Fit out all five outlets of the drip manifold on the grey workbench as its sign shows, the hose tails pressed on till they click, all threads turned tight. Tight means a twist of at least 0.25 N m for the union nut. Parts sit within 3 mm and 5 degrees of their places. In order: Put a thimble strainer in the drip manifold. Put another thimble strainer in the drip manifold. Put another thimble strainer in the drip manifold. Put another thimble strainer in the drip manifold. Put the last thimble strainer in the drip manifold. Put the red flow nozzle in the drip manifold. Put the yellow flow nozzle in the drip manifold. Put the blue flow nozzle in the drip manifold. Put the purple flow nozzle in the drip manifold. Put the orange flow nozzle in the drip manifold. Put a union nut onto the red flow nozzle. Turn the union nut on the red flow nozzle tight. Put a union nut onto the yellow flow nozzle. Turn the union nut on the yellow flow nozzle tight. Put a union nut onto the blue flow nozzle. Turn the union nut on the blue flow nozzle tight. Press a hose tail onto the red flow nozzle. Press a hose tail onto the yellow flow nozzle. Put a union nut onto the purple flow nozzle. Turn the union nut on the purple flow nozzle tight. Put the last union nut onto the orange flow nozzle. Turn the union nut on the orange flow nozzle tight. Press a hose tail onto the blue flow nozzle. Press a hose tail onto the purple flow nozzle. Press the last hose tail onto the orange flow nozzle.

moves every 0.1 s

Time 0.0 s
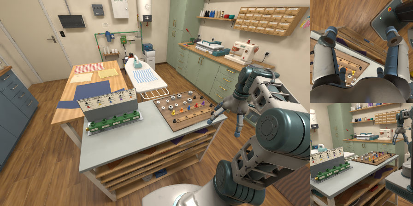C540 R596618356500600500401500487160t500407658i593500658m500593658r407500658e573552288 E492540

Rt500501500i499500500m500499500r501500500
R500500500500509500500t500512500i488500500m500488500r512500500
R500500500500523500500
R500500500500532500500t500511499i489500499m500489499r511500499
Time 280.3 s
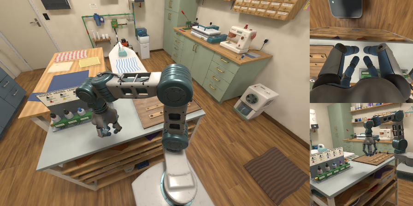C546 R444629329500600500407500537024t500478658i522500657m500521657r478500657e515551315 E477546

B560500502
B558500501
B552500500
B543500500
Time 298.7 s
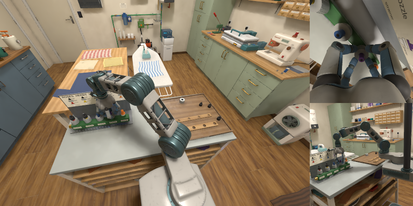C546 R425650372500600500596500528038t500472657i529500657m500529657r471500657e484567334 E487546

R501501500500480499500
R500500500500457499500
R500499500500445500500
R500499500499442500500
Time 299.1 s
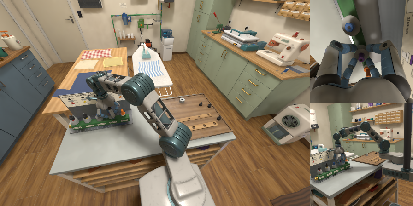C546 R426650372500600500571500570044t500469657i531500657m500532657r468500657e484567334 E487546

R500500500499442500500r499500500
R500500500500442500500
R500499500500442500500t500499500i501500500
R500499500500442500500t500498500m500501500r499500500
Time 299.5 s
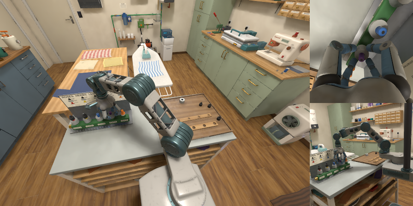C546 R425650372500600500495500600044t500469657i532500657m500532657r468500657e484569335 E487546

R500500500500443500500i502500500r499500500e504505502
R501501500500443500500r499500500
R501500500499442500500t500499501i501500501m500501500r499500500
R499500500499442500500
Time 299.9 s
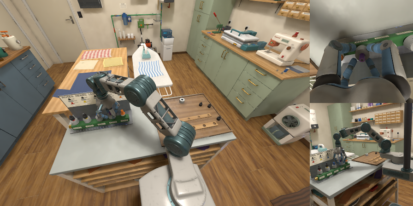C546 R425650372500600500423500564047t500467657i533500657m500533657r467500657e485570335 E487546

R499500500500442500500
R501500500500442500500
R501500500500442500500
R500500500500443500500
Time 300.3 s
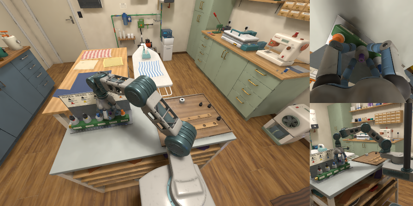C546 R426650372500600500401500485048t500466658i534500658m500534657r466500657e486571336 E487546

R500500500500443500500e502505501
R500500500500442500500
R500500500500442500500
R499499500500442500500t500506500i494500500m500495500r505500500
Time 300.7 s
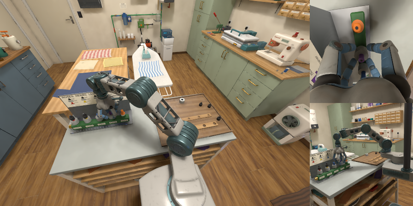C546 R426650372500600500444500417048t500466658i534500658m500534657r466500657e486573336 E487546

R500499500500442500500
R501500500500446500500t500506500i494500500
R501501500500466500500t500506500i494500500m500495500r505500500
Rt500501500i494500500m500500501r500500499
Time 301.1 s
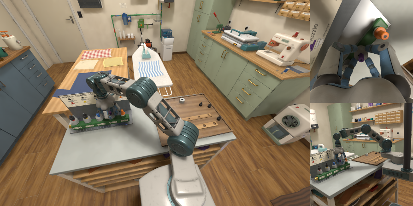C546 R426650372500600500508500400039t500472658i528500658m500530657r470500658e487573336 E487546

R500500499t500504498i496500498m500496498r504500498
Rt500509496i487500494m500487495r513500495
Rt500515493i480500490m500479490r522500491
Rt500512495i483500492m500483493r519500493
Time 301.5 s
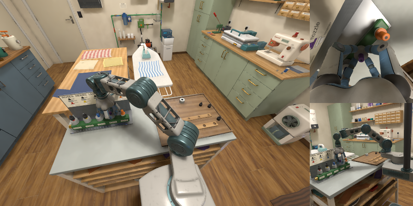C546 R426650372500600500512500401036t500473657i526500657m500528657r471500657e487573336 E487546

Rt500514494i481500491m500481492r520500492
R500500499500512500500t500516493i478500489m500478490r523500490
R500500499500534500500e500503501
R500500498500551500500r522500490
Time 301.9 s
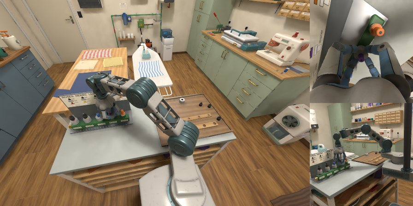C546 R426650372500600500491500400035t500473657i526500657m500528657r472500657e487573336 E487546

R500500498500558500500
R500500498500558500500
R500500498500558500500
R500500498500558500500
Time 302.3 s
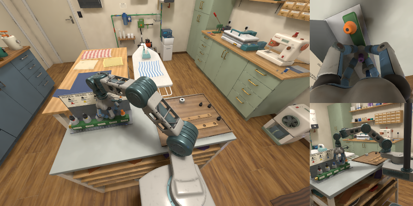C546 R425650372500600500415500448035t500474657i526500657m500528657r471500657e487572336 E487546

R499500498500558500500
R499500498500558500500
R499500498500558500500
R499500498500558500500
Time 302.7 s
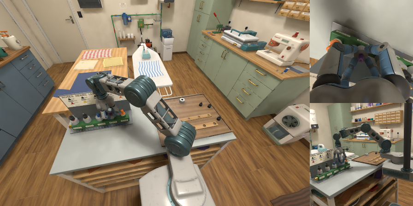C546 R425651372500600500404500528035t500474657i526500657m500528657r472500657e486571335 E487546

R499500498500558500500
R499500499499557500500e499500501
R499500499500557500500
R499500499500558500500
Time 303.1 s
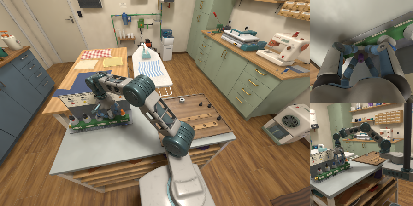C546 R425651372501600500456500590035t500474657i526500657m500528657r472500657e485570335 E487546

R499500499500558500500
R499500499500558500500
R499500499500558500500
R499500499500558500500e500499500
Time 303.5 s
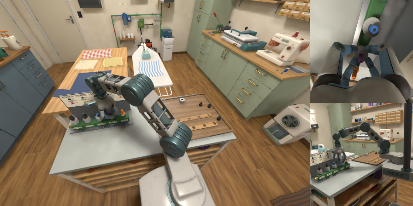C546 R425651372501600500537500593035t500474657i526500657m500528657r472500657e483568334 E487546

R499500500500558500500
R499500500500558500500t500507497i488500495m500488495r512500495
R500500500500558500500t500501500i499500500m500501500r499500500
R500500499501545500500t500498500i502500500m500502500r498500500
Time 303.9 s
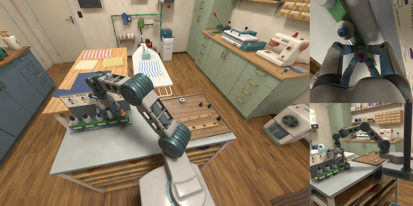C546 R425651372500600499593500537037t500473657i527500658m500529657r471500657e483568334 E487546

R500500499501523500500t500496500i504500500m500504500r496500500
R500500499500494500500t500493500i507500500m500505500r494500500
R501500499500466500500i507500499m500505500r497500500
R501500500500449500500i504500500m500502500
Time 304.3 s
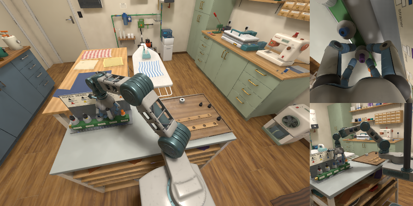C546 R425651372501600500584499554049t500466657i534500657m500535658r466500657e483567334 E487546

R501500500500443500500
R500500500499442500500m500499500e505506503
R500500500499442500500
R501499500500442500500
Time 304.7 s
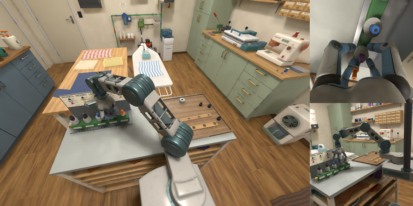C546 R425651372500600500526500596050t500466658i535500658m500534658r466500657e484569335 E487546

R500500500500443500500
R500500500500443500500
R500500500499442500500
R500500500499442500500
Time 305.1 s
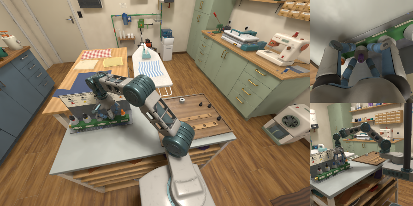C546 R425651372500600500446500584049t500466658i535500658m500534658r466500657e485570335 E487546

R500500500500442500500
R500500500500442500500
R500500500500442500500e502506502
R500500500500443500500
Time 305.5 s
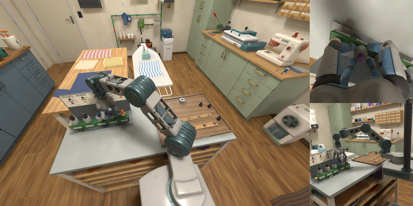C546 R425651372500600500401500517049t500466658i535500658m500534658r466500657e485571336 E487546

R501500500500443500500
R500500500500442500500
R500500500500442500500
R500499501500442500500
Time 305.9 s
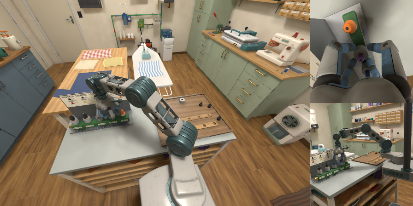C546 R425651372500600500421500438049t500466658i535500658m500534658r466500657e486572336 E487546

R500499500500442500500
R500500499500443500500t500505500i494500500m500495500r504500500e502506501
R500500500500443500500
R501500500500455500500t500505500i494500500m500495500r504500500
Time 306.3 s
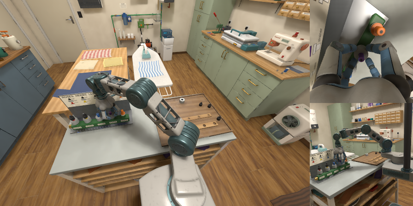C546 R425651372500600500492500400043t500469658i531500658m500531658r469500657e486574336 E487546

R500500500500477500500t500501500i494500500m500495500r504500500
Ri499500500m500495500r504500500
Rm500495500r504500500
Rt500504498i493500497m500496498r504500498
Rt500510496i484500494m500488494r511500495
Rt500512495i480500492m500484492r515500493
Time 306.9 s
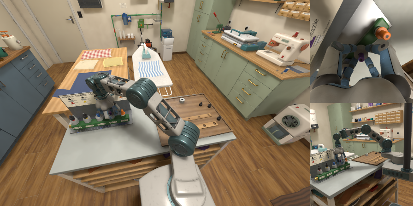C546 R425651372500600500512500401037t500471657i528500658m500527657r472500657e487574336 E487546

R500500500500504500500t500511496i482500492
R499499500500523500500t500511496i481500492m500484493r516500493
R499499500500544500500i482500493m500485494r515500494
R500499500500556500500i481500492m500484493r516500493
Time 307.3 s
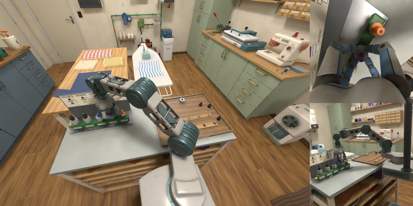C546 R425651372501600500491500400036t500472657i527500658m500526657r473500657e486574336 E487546

R500499500500558500500t500512495i479500490m500481491r518500492
R500500500500558500500t500514495i477500489m500479490r520500491
R500500499500558500500t500515494i476500488m500478489r521500490
R500499499500558500500e500499500
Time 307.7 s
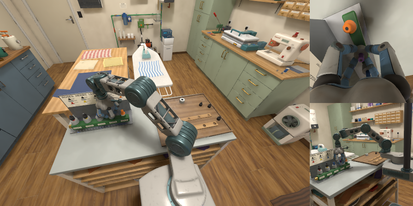C546 R425651372500600500414500448035t500472657i527500658m500526657r473500657e486572336 E487546

R500499499500558500500t500514494
R501499499500557500500
R501500499500557500500
R501500499500558500500
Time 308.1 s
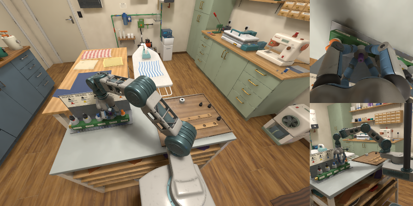C546 R425651372500600500404500528035t500472657i527500657m500526657r473500657e486571335 E487546

R501499499500558500500
R500499499500558500500
R500499498499558500500e499500501
R500499498499558500500
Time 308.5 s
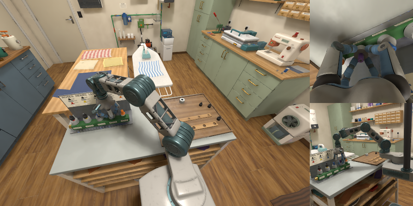C546 R425651372500600500457500590035t500472657i527500657m500526657r473500657e485570335 E487546

R500499498500557500500
R500500498500557500500
R500499498500557500500
R500499498500558500500
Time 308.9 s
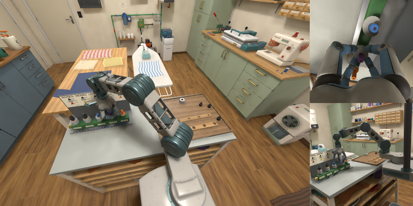C546 R425651372500600500537500593035t500472657i527500657m500526657r473500657e484569334 E487546

R499499498500558500500t500510496i482500492m500483493r516500493
R499499498500557500500t500504499i494500498m500494498r506500498e499499499
R499499498500553500500t500499500i501500500m500501500r499500500
R499500498500534500500t500497500i503500500m500503500r497500500
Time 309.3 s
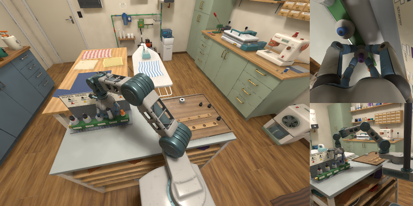C546 R425651372500600500593500537037t500471657i528500658m500527658r472500657e483568334 E487546

R499500499500509500500t500496500i504500500m500504500r496500500
R500500499500479500500
R500500500500456500500t500499500m500501499
R500500500500445500500
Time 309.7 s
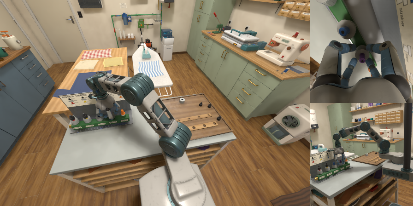C546 R425651372500600500589500546045t500468657i532500658m500531658r469500657e484568334 E487546

R500500500500443500500
R500500500500442500500
R501500500500442500500
R500500500499442500500m500499500
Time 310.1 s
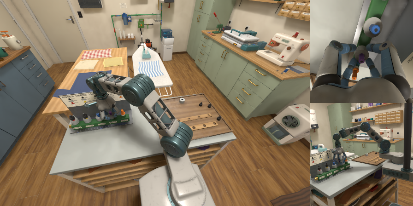C546 R425651372500600500527500596045t500468657i532500658m500532657r468500657e484569334 E487546

R500500500499442500500t500499500i502500499m500501500r499500500e503505503
R500500501500442500500
R500499500500443500500
R500499500500443500500m500501500r499500500
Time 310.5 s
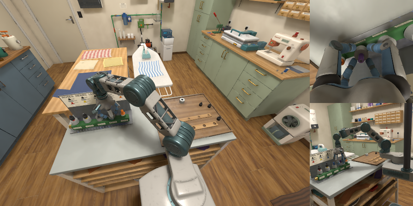C546 R425651372500600500446500584046t500467657i534500657m500532657r468500657e485570335 E487546

R500500500500442500500t500499500m500501500r499500500
R501501500500442500500
R500500500500442500500e502506502
R500500500500442500500r499500500
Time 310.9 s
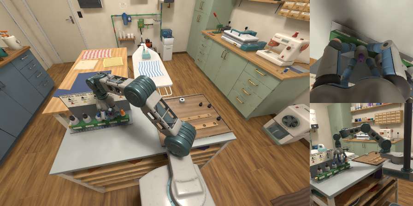C546 R425651372500600500401500517048t500466657i534500657m500533657r467500657e486572336 E487546

R500500500500442500500
R500500499500443500500
R500500500500443500500
R501500500500442500500
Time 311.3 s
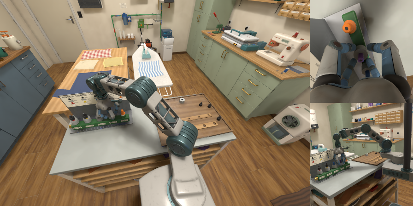C546 R425651372500600500428500431048t500466657i534500657m500533657r466500657e486573336 E487546

R500500500500442500500t500504500i496500500m500496500r504500500
R499499500500442500500e501506501
R500499500500446500500m500496500r504500500
R501500500500466500500t500499500i496500500m500496500r504500500
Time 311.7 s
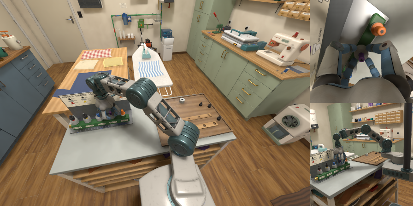C546 R425651372500600500501500400042t500469657i531500657m500530657r469500657e487574336 E487546

Ri496500500m500496500r504500500
Rm500496500r504500500
Ri501500500m500496500r500500501
Rt500505499i492500497m500493497r507500497
Rt500510496i484500493m500485493r516500493
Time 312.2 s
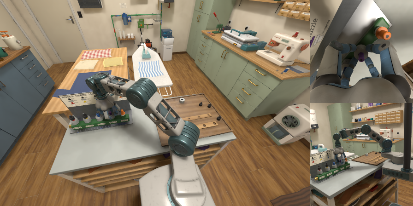C546 R425651372500600500512500401039t500468657i530500657m500527658r472500658e487574336 E487546

Rt500515494i477500489m500478489r523500489
R500500501500512500500
R500500501500534500500t500512495i478500490
R500500500500551500500
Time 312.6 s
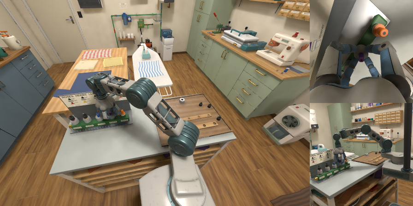C546 R425651372500600500500500400036t500471656i528500657m500525657r473500657e486574336 E487546

R500500500500558500500
R501500500500558500500m500480490
R501500500500558500500
R501500500500558499500e499501500
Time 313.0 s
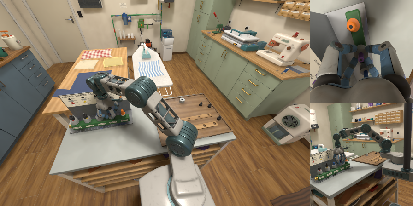C546 R425651372500600500420500439036t500471656i528500656m500525657r473500657e486572336 E487546

R501500499500558499500
R501500499500558500500
R501500498500558500500
R501500498499557500500
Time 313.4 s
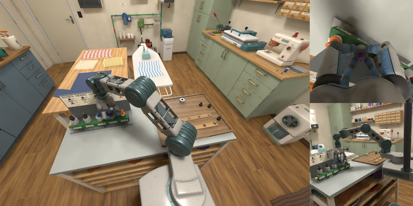C546 R425651372500600500402500519036t500471656i528500656m500525657r473500657e486572336 E487546

R501500498499557500500
R501500498500557500500
R501500497500557499500
R500500497499558499500
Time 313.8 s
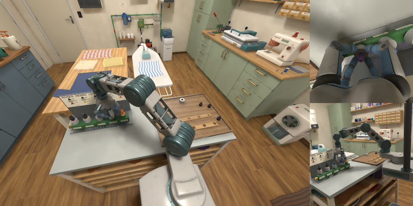C546 R425651373500600500447500585036t500471656i528500657m500525657r473500657e485570335 E487546

R500500497499558500500e499499500
R500500497500557500500
R499500497500557500500
R499500497500557500500
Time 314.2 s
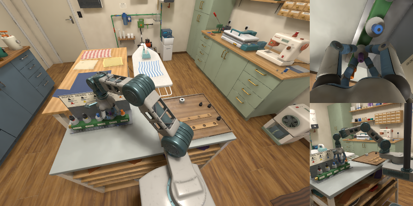C546 R425651372500600500517500598036t500471656i528500657m500525657r473500657e484569335 E487546

R499500497500557500500
R498500498500557500500t500506498i489500496m500490496r511500496
R498500498500557500500t500501500i499500500m500501500r499500500e498499499
R498500498500545500500t500498500i502500500m500502500r498500500
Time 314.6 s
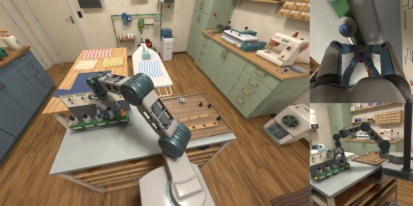C546 R425651372500600500589500545037t500470656i528500657m500526657r472500657e483568334 E487546

R498500499500523500500t500497500i503500500m500502500r497500500
R499500499500494500500
R500500499500466500500t500501500
R500500499500449500500t500501500m500499499
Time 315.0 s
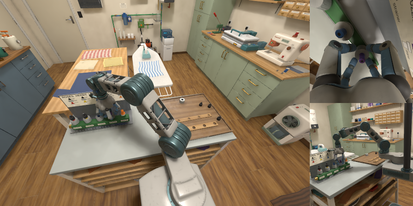C546 R425651372501600500589500546043t500468656i531500657m500530657r470500657e483568334 E487546

R499500500500443500500m500498499
R499500500500442500500
R500500500499442501500
R500500500499442500500m500497499
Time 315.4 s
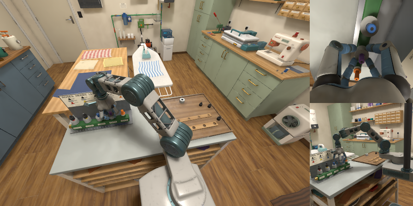C546 R425651372500600500537500593042t500469656i531500657m500531657r470500657e484569335 E487546

R500500500500442500500e503506503
R500500499500442500500m500496499
R501500500500442500500
R500500500500442500500
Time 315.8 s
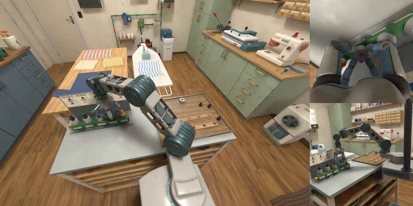C546 R425651372500600500446500584041t500469656i531500657m500529657r469500657e485571335 E487546

R499500499500442500500m500497499
R500500500499442500500
R500500500499442500500
R500500500500443500500m500498499
